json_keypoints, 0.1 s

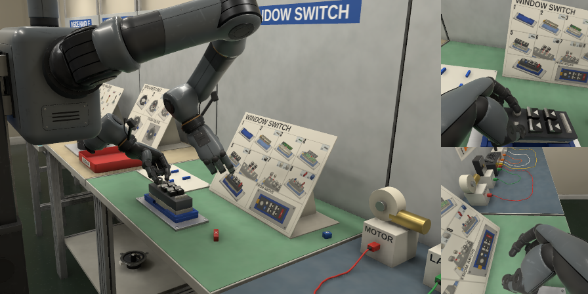R 457 -153 173, 60 20 -78, -20 -90 -39, 19, tips 17 22 124, 26 71 125, 6 44 74, -13 40 67. L 361 54 94, 3 -68 -73, -94 -26 20, 10, tips 17 -27 123, 25 -64 124, 6 -44 75, -13 -41 66. Base. Camera -178 -1046 521, 55 79 -26, 82 -57 2
{"right": {"points": [385.5, -176.6, 266.3, 461.2, -135.3, 180.6, 453.4, -170.2, 165.7], "thumb": [17.2, 21.9, 123.6], "index": [25.7, 70.7, 124.7], "middle": [5.6, 43.6, 74.3], "ring": [-13.1, 40.0, 66.7]}, "left": {"points": [356.6, 136.1, 181.3, 346.3, 50.1, 96.9, 375.0, 58.0, 90.8], "thumb": [16.8, -26.7, 123.4], "index": [25.0, -63.6, 123.9], "middle": [5.6, -43.7, 74.9], "ring": [-13.2, -40.7, 66.4]}, "base": [0.0, 0.0, 0.000]}

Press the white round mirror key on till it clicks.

{"right": {"points": [386.3, -176.6, 266.0, 461.9, -135.2, 180.2, 454.0, -170.3, 165.2], "thumb": [17.1, 22.0, 123.6], "index": [25.9, 70.7, 124.7], "middle": [5.6, 43.7, 74.5], "ring": [-13.2, 40.0, 66.8]}, "left": {"points": [356.7, 136.4, 172.5, 345.2, 50.6, 88.0, 374.8, 58.8, 81.5], "thumb": [16.8, -26.2, 123.5], "index": [25.3, -66.2, 124.6], "middle": [5.6, -43.7, 75.0], "ring": [-13.3, -40.6, 65.7]}}
